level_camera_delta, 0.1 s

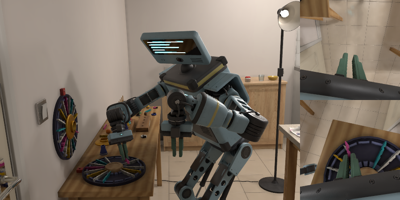R -145 583 1348, 21 86 -46, -91 0 -42, 6. L 83 461 1087, -1 100 0, 97 1 -26, 13. Base. Camera 678, -1 23 97, 100 5 0

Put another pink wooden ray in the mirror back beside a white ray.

R497503497501500500494 L497503497500500500500 B526511508
